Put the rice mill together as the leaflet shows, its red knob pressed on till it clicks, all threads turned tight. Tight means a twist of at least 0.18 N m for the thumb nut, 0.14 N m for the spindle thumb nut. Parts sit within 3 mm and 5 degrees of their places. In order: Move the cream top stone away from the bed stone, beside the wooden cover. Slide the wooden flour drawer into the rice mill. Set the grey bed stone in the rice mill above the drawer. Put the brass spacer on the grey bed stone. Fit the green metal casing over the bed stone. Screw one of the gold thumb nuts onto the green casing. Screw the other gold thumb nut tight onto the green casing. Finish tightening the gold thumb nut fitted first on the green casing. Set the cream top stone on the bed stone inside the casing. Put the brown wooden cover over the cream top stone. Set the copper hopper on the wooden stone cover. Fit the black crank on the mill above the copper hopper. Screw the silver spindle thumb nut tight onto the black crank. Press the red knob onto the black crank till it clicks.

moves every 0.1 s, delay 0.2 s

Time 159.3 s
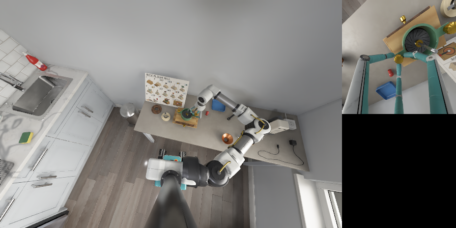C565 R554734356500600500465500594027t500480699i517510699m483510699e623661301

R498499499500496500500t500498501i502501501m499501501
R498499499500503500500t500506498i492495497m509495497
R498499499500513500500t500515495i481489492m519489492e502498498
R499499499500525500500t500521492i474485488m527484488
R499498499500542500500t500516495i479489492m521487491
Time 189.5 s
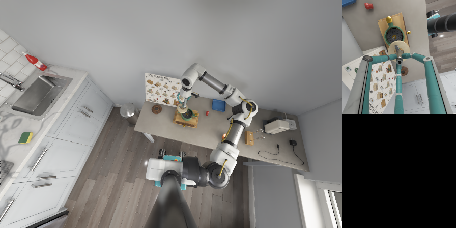C566 R527694361498600499414498449015t500487698i513507699m488506698e605640318

R511521498i481490492m518492492
R503515499
R499508499
hold
hold
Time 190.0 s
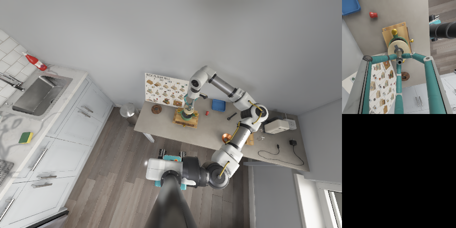C566 R535700361498600498415497448015t500487698i513507699m488507698e609643315

hold
hold
R498502498500501499500
R498506498500501497500
R498510498
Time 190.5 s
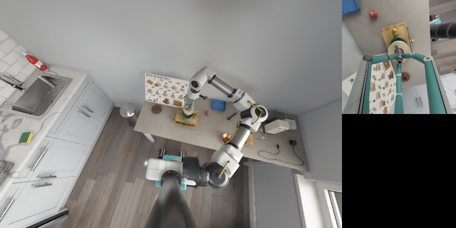C566 R535701361498600498415497448015t500487698i513507699m489507698e609643315

R498511498500501498500
R498509498
R499509498
R501509499
R502508499i481492493m517491494
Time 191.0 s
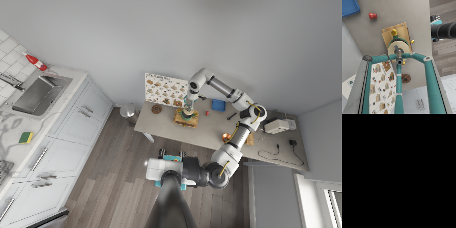C565 R535704361500600498414499449015t500487698i513507698m489506697e609644316

R501507501
R498507502
R495507501
R494507499
R495506496
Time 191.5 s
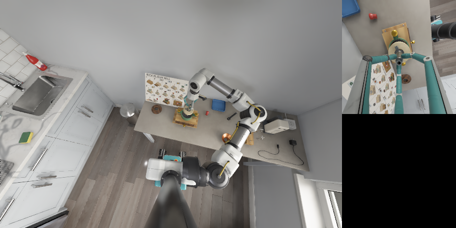C565 R535704362500600498414499449014t500487698i512506698m488507697e609644316

R498506494i483494494m518490493
R502506496
R504506498
R502507500
R498507500
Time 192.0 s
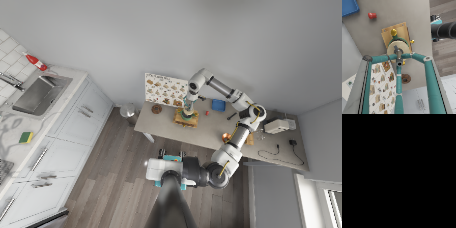C565 R535705361500600498414499449014t500487698i512506698m488507697e609644316

hold
hold
hold
Ri482495494m517489493
hold
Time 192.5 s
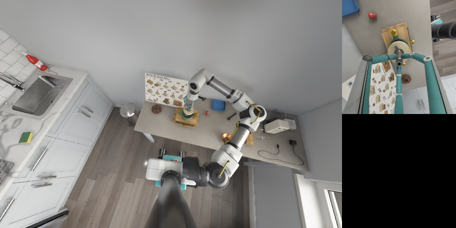C565 R535705361500600498414499449014t500487698i512506697m488507697e609645316

hold
R498503499
R499499499
Ri483495495m518489493
R499499499
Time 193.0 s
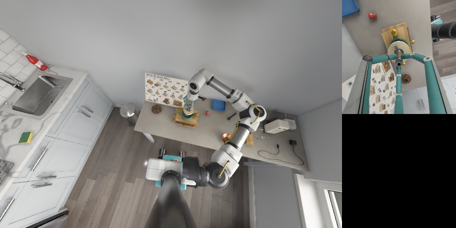C565 R535705361500600498414499449014t500487698i511507697m487507698e609645316

Rt499511497m520488492
hold
hold
R497502499499501499500
R495504500499503499500
R495507500
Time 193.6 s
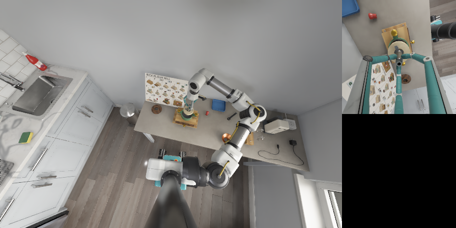C565 R535705361500600498414499449014t500487698i511507698m487507698e609644316

R496509500
R498509499t499511496i484495494m521488491
R499502499
R500500499
R501499501
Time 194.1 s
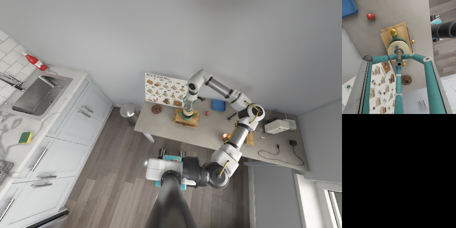C566 R534708360501600497413499451015t500487698i511508698m486506698e608646316

R498499502
R495498502t499511496i486493494m522489490
R493498498t499511497i486493495
R494498495t499511496m523489490
R498498494t499511496m523488489
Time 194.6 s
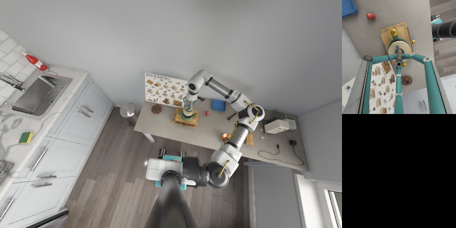C566 R534708361501600497413499451015t500488698i511508698m487507698e607646317

R502498495t499511496i485495495m522487490
R504498499
R503498502t499510496i484495494m520488490
R500498502t499510496m520488491
R496499500t499510496
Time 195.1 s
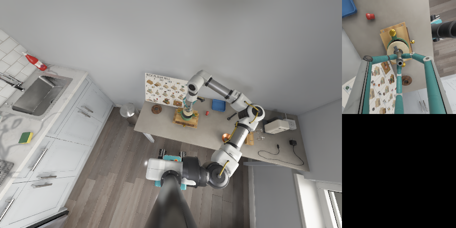C566 R535708360501600497413499451015t500488698i512507699m488508698e608646316

Rt499510496i484496494
Rt499510497m520487491
hold
hold
R498507499t499511497
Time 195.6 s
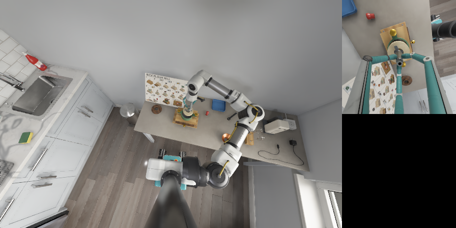C566 R534709361501600497413499451015t500487698i512507699m488507698e608646316

R498517499t499511497
R498528499t499511496i485496495
R499534499
R498536499
R497535499e503515498
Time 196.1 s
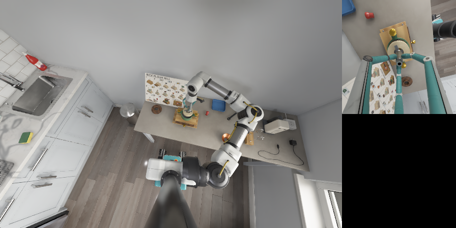C565 R534714361501600497413500451015t500487698i512507699m488507698e608650317

R497529499t499511496m521487490e501512499
R497523499t499509497i488498496m516490493
R497514499t500503499i496499499m505497498
Rt500499500i500501500m499500500
Rt500499500i501501500m498501500
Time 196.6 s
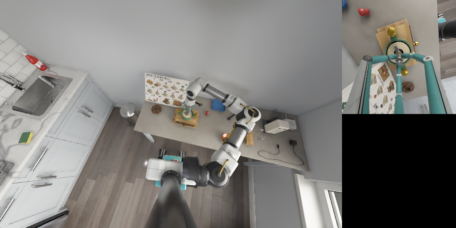C566 R534727361501600497413500451015t500486698i513507699m488507698e608654316

Rt500499500i501502500m498501500
Rt500499500i501502500m498502500
Rt500495500i505504500m495503501
Rt500492500i505504500m494503501
Rm495503501
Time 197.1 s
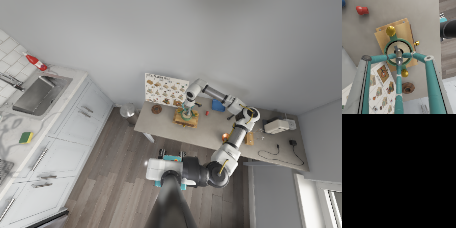C566 R534728361501600497413500451022t500483699i516509699m486508698e608655316

Rt500497501m497502501
hold
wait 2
R499488499m499500500
R499475499
R498458500
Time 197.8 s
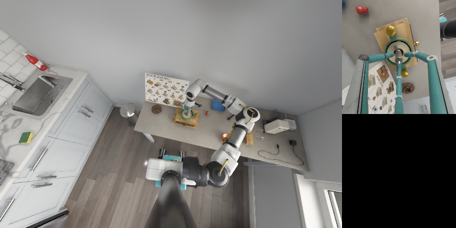C565 R534728361501600497413500451035t500476700i521512699m480512699e608655316

R494449501t500497500i503501500m497502500
R477457506t500492500i508504500m493505500
R458472512t500487500i512507500m489507500
R441495517501500500500
R431512521t500494500
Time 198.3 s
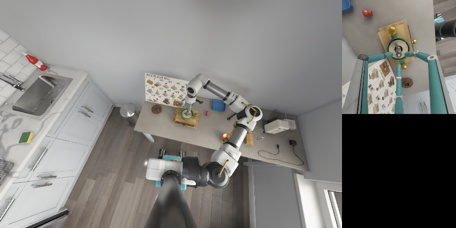C565 R531714362501600497413499451047t500470700i526515699m474515699e604648320

R428526521m498501500
R427532521
R428535521
R428536521502500501500
R429537521
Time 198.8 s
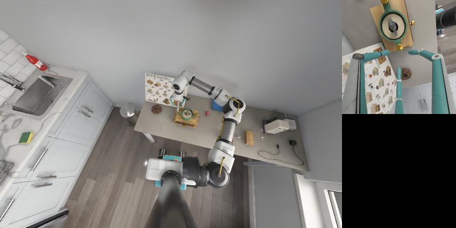C566 R509718369501600497413500451064t500462700i533519699m467519699e586650330

R429537521
R429537521502500501500
R429537521
R433538519
R439538517502500501500
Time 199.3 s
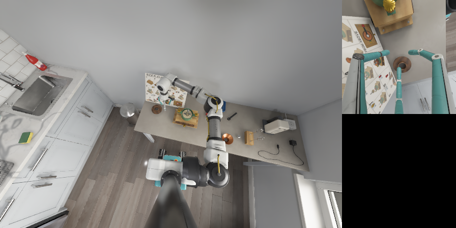C566 R480734378501600498413500451064t500462700i533519699m467519699e554659337

R456536512
R472532507
R487522503
hold
hold
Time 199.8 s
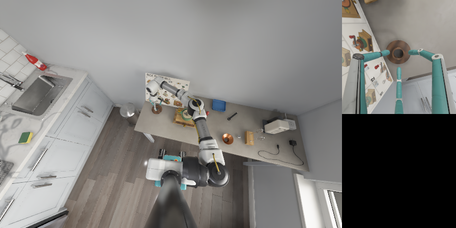C566 R462747384500600499413500451064t500462700i533519699m467519699e537665336

R500501500501500500500
R500500499
hold
hold
hold
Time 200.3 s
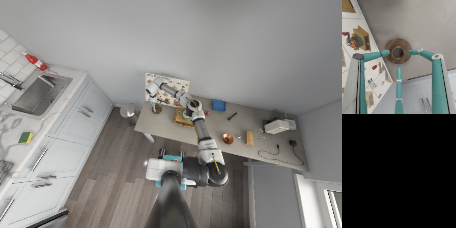C566 R461751384500600500413500451064t500462700i533519699m467519699e535667336

hold
R500507501
R500515502
R500525502
R500530501
R500529500
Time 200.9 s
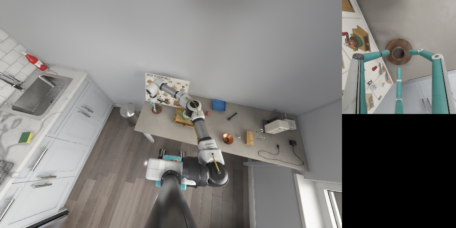C566 R461753385500600500413500451064t500462700i533519699m467519699e534668335

R500524499
R499516499
hold
R499502499
Rt500503500i498499500m502499500
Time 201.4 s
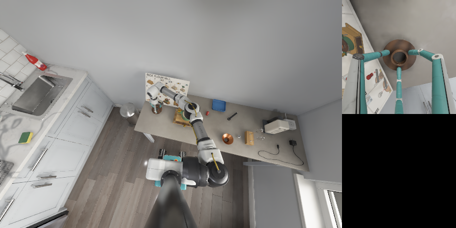C566 R461763385500600500413500451064t500462700i533519699m467519699e532674334

Rt500509500i493496500m507496500
Rt500512500i490494500m510494500
Rt500506500i496497500m505497500
Rt500505498i491494498m507496498
Rt500514495i480488494m517490494
Rt500520493i472484490m525486491
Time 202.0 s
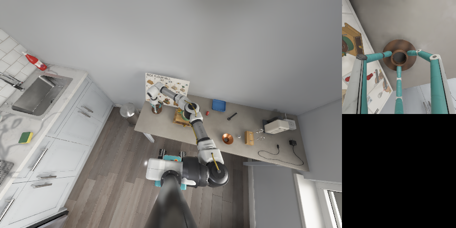C566 R461763385500600500413500451049t500470699i528516699m474515699e532674334

Rm524487492
R499498499t500519495m523487492
R499492499i474484491
R499483499i474483491
R499471499
R500463499
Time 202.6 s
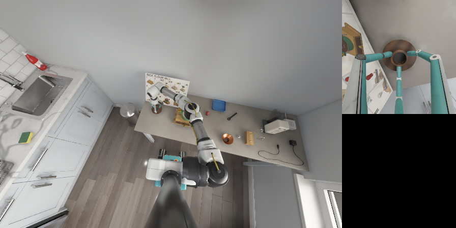C566 R461763385500600500413500451048t500471698i527517699m475514699e532674334

R500463499
R500468499
R499478499
R499487498
hold
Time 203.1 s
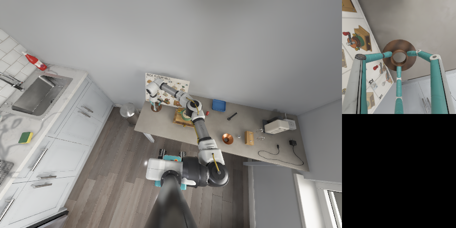C566 R461751385500600500413500451048t500471698i527517699m475514699e535667335

hold
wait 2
Rt500518496i475482491m524488492
hold
R500499499
hold
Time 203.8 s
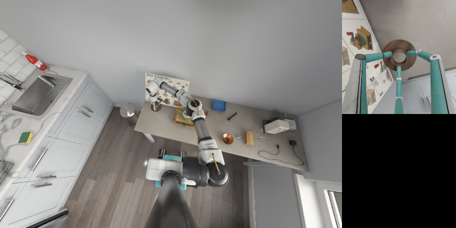C566 R461749385500600500413500451048t500471698i528516699m475515698e535666336

hold
R500489499
R502478498
R509463496
R519454492500499500500
R534452488500498500500
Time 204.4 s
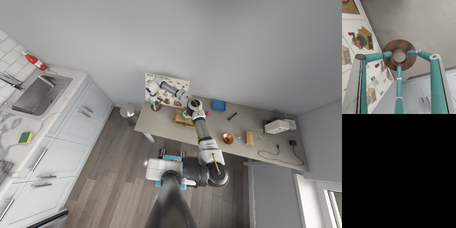C566 R461746385500600500413500451048t500470698i528516699m475515698e536665336

R549456483499497500500
R560461479499497500500
R565465477499497500500
R567467476499497500500
R567467476499497500500
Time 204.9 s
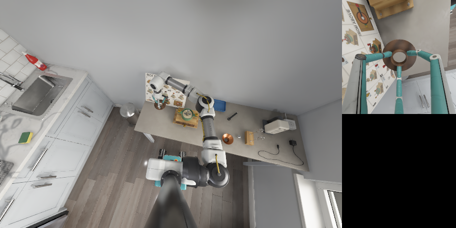C566 R475730381500600500414500449048t500470698i528516699m475515698e553656337

R567468476498497499500
R567468476498497499500
R567468476498496499500
R567469476
R568472476499497500500e562488467
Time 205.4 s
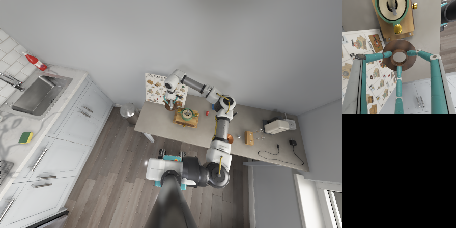C566 R500718372499600500416499446048t500470698i528516699m475515698e580651332

R568477476499497500500e560491464
R562493478499497500500i473483490m522487492e553499465
R552512481e543508469
R534532487499498499500
R518546493
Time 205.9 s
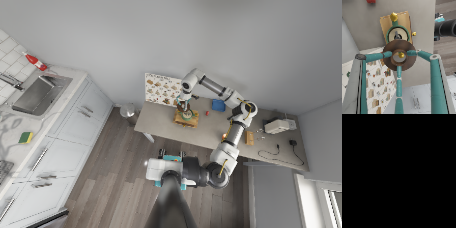C565 R528709363499600499419498442048t500470698i528516699m475514698e606647318

R506548496
R501545498
R499537498
R499529499500500500500
R499518499
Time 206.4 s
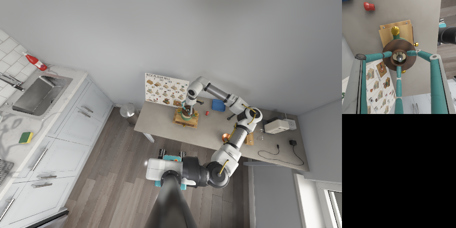C566 R535725361500600498419498441047t500470698i528516699m475514698e610655315

R499510499
hold
hold
hold
hold
